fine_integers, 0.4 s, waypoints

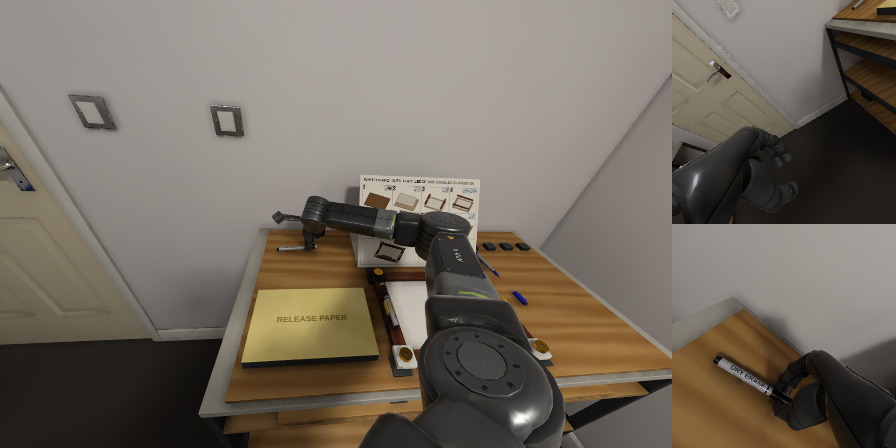R 534 -498 38, 0 0 -100, 72 -69 0, 10, tips 15 34 124, 24 59 126, 6 59 125, -10 41 57, -22 40 52. L 520 403 135, -1 0 -100, -79 61 0, 26, tips 15 -26 124, 23 -67 125, 6 -67 125, -10 -40 66, -21 -39 59. Base. Head -50 30. Camera 102 -70 538, 50 -66 -55, -76 -64 8
53443,-49783,3779,-28870,-12320,62,1049,1465,3352,12441,2358,5884,12552,628,5919,12490,-1021,4126,5661,-2154,4038,5189,52022,40320,13527,13875,-28130,-26,2622,1510,-2626,12437,2348,-6747,12540,645,-6749,12538,-996,-3999,6583,-2138,-3851,5911,0,0,0,-8714,5231

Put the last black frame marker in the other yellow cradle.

53015,-45416,9788,-28872,-12343,61,0,1566,4277,12155,2293,5435,12365,606,5542,12341,-1011,4321,5572,-2152,4136,5094,52005,40349,13526,13878,-28134,-14,2661,1522,-2605,12440,2347,-6771,12539,643,-6779,12535,-1003,-4005,6514,-2112,-3854,5914,2,1,1,-8707,5231
